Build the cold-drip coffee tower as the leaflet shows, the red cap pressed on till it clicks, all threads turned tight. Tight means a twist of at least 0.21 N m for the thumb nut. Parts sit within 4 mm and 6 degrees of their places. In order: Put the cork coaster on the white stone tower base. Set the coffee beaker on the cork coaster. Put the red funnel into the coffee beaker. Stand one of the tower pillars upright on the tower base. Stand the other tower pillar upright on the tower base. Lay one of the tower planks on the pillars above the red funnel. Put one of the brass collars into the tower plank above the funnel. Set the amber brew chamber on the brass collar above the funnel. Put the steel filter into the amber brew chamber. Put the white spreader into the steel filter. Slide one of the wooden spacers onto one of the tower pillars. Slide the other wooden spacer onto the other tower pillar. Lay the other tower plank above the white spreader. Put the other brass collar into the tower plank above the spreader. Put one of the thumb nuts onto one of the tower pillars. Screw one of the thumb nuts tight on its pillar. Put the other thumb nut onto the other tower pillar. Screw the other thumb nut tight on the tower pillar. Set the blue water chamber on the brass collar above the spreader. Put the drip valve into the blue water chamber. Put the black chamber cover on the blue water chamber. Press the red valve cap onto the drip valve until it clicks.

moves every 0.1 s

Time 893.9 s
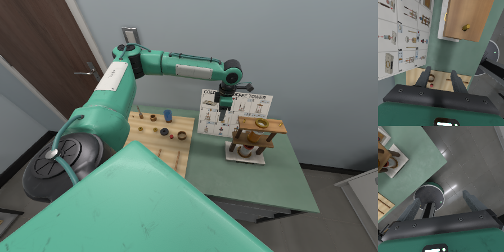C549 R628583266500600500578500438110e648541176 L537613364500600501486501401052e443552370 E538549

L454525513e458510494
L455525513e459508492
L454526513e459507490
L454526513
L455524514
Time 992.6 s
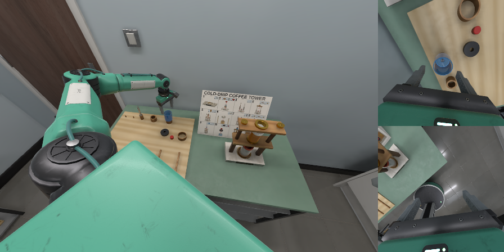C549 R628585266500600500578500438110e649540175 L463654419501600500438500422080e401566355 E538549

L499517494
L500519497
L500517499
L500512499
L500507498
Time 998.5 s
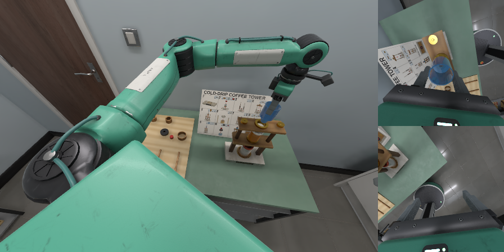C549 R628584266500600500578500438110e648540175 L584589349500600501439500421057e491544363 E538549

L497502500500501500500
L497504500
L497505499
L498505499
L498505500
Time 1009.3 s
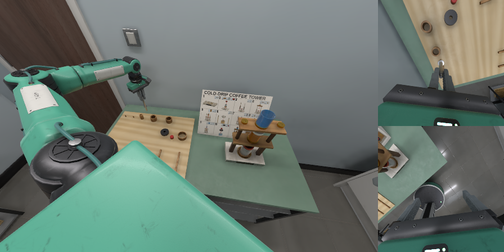C549 R629584266500600499578500438110e649541176 L429628417500600501439500421011e379557338 E538549

L546479478
L545479478
L545479479
L545479479499500499500
L546479479e516501516
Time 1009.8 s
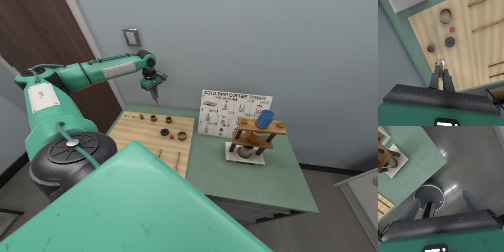C549 R628584266500600499578500438110e649540176 L453617406500600500439500421011e383559342 E538549

L545479479e518500518
L545480479e520500518
L545479478500501500500e524500520
L544479479
L544480479
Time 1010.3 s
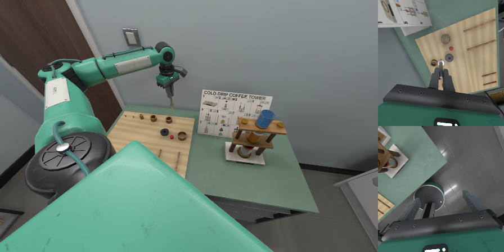C549 R628584266500600499578500438110e649540176 L478606396500600500438500421011e394558352 E538549

L545480479
L545479480
L545479479
L544480479
L544479479e540493518
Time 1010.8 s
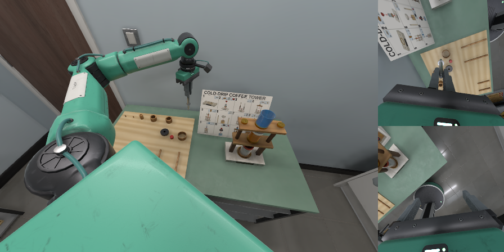C549 R628584266500600499578500438110e649540176 L500597386500600500438500421011e412558362 E538549

L544479480e542491517
Re500499501 L545479480e544491515
L544480480e547493513
Re501502502 L544479479e547491509
L544479479e548490508
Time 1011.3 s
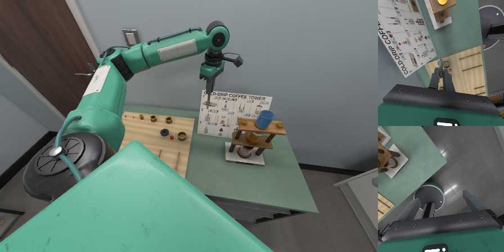C549 R628585266500600500578500438110e649541175 L526586374500600500438500421011e435553369 E538549

L544480480e548483505
L544479480e544476502
L544479479e546477499
L544479479e549480496
L544480480e546477493
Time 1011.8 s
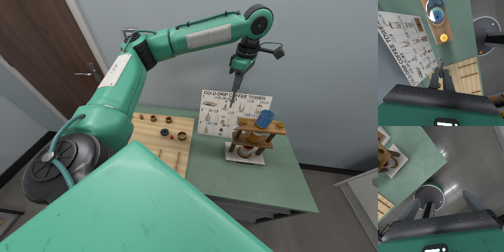C549 R628585266500600500578500438110e648541175 L551574363500600500438500421011e459542370 E538549

L544479481e545475490
L542480481e545482489
L541483481e546487487
L540493481e543494487
L538502482e541498486
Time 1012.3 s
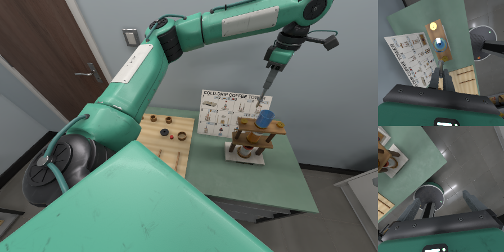C549 R628585266500600500578500438110e648541176 L574566353500600500438500421011e483533364 E538549

L530506486
L521505491
L509503495
hold
hold
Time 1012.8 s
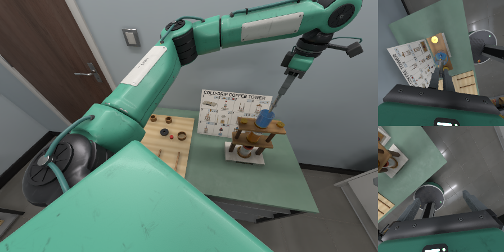C549 R628584266500600500578500438110e648540176 L584569348500600501438501421011e492533360 E538549

hold
hold
hold
L498500500
L497500501
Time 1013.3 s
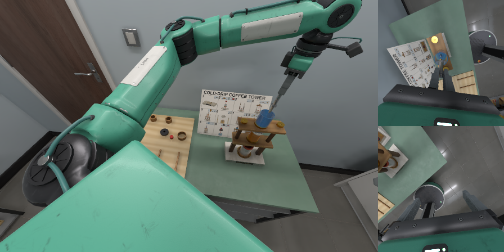C549 R628584266499600500578500438110e648541176 L584569348500600500438501421011e492533360 E538549

hold
L497499500
hold
hold
L499507500499500500500
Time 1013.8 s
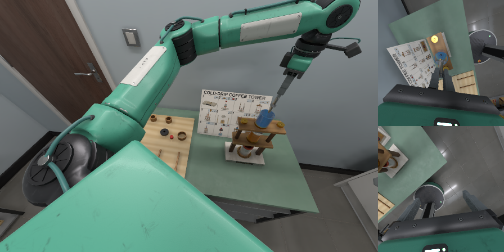C549 R628584266500600500578500438110e648541176 L584569349500600500438501421011e492533360 E538549

L499516500
L498524500
L498527500
L498524499e501510502
L498518499
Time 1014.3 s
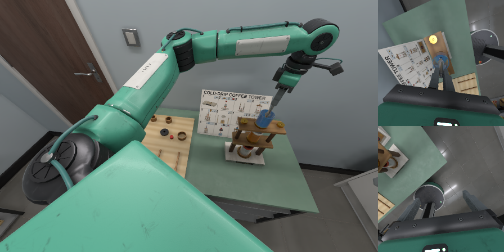C549 R628584266500600500578500438110e648541175 L584582348500600500438500421011e491540362 E538549

L498510499
hold
hold
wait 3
L499501500
L499503500
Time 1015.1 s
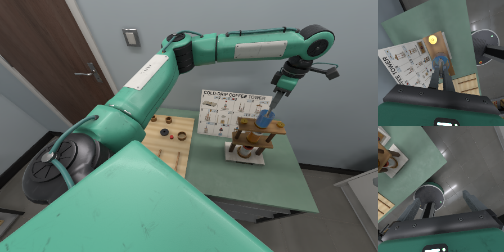C549 R628585266500600500578500438110e648541176 L584585349500600500438500421011e491541362 E538549

L498504500
L498504500
L498504500
L498505499
L498504499
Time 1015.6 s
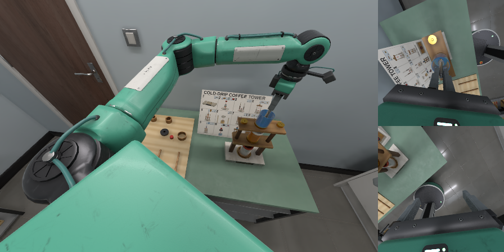C549 R628585266500600500578500438110e648541175 L584588348500600500438500421011e491542363 E538549

L498502500
hold
hold
hold
L499509500
L499517500
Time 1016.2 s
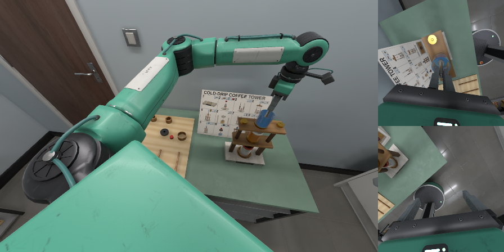C549 R628585266500600500578500438110e648541176 L584588349500600500438500421011e491544363 E538549

L498517500
L498511500
L498505499
L498502499
hold
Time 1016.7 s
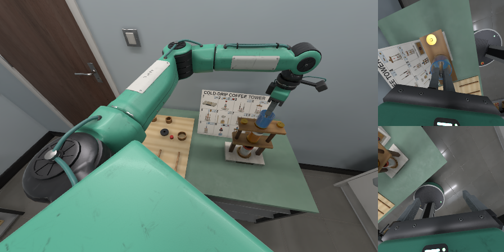C549 R628585266500600500578500438110e648541176 L584595349500600500438500421011e491547363 E538549

hold
L499499500
hold
hold
hold
L498499500500500499510
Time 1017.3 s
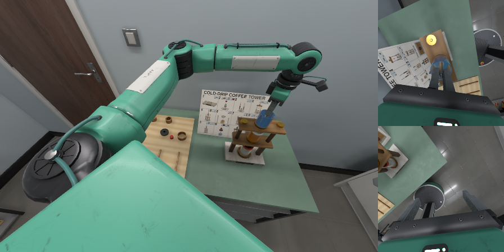C549 R628585266500600500578500438110e648541176 L584594349500600500438500421011e491547363 E538549

L498499500500500500509
hold
L498492499
L498483500
L496475500
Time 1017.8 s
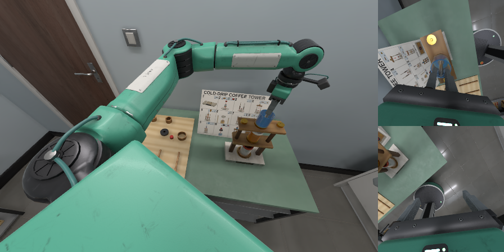C549 R628585266500600500578500438110e648541175 L584591349500600500438500421020e491545363 E538549

L493472501500500500515
L484482504
L472497508500500500523
L462512512e467506512
L458522513500500500515
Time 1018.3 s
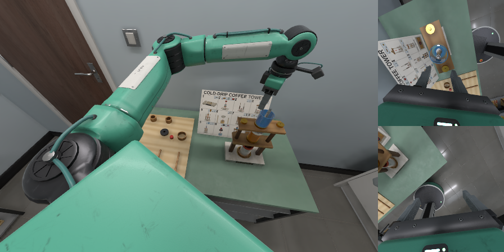C549 R628585266499600500578500438110e648541176 L573586352500600500438500421051e480543366 E538549

L457528512
L457529512500500500515
L458528512
L456529513e456515505
L457528512e459511502
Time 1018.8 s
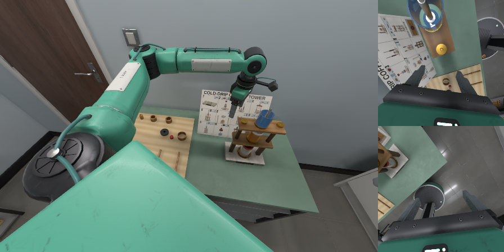C549 R628585266499600500578500438110e648541175 L551603359500600500438500421081e457553371 E538549

L457528513
L457530512
L458528513
L458529513
L458529513
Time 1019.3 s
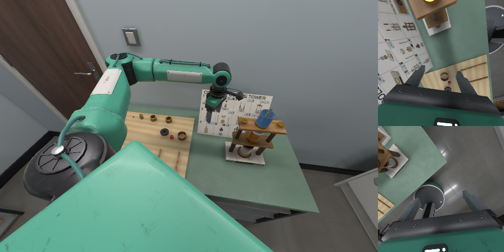C549 R628584266500600500578500438110e648540175 L529617367500600500438500421081e435558369 E538549

L458529512
L458529512e462506489
L458529512e465504488
L458529512
L458529513
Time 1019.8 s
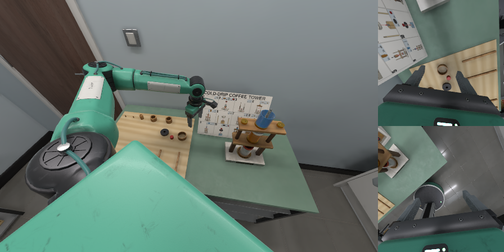C549 R628585266500600500578500438110e649541176 L507635374500600500438500421081e414563363 E538549

L458528513
L458528513
L459529512
L459529513
L459528513
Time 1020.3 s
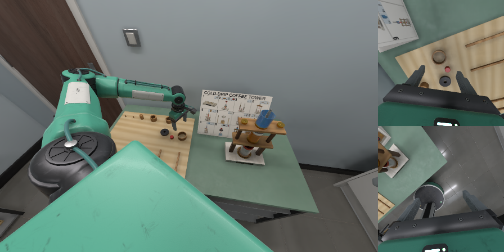C549 R628585266500600500578500438110e649541176 L485651381500600500438500422081e399565355 E538549

L458528513
L459528512501499500500
L460527512
L462526512
L469521509
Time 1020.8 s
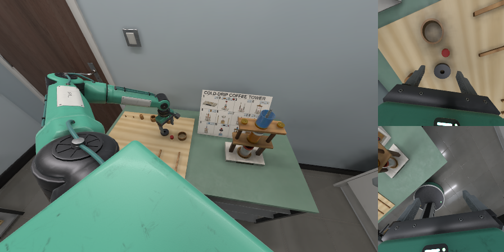C549 R628585266500600500578500438110e649541176 L463666388500600500439500421081e390566348 E538549

L479514506
L488507503
hold
hold
hold
hold
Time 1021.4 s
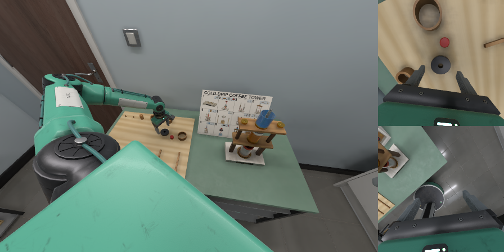C549 R628585266500600500578500438110e649541176 L457671390500600500439500421081e389566347 E538549

hold
L501499499
hold
L501498499
hold
hold
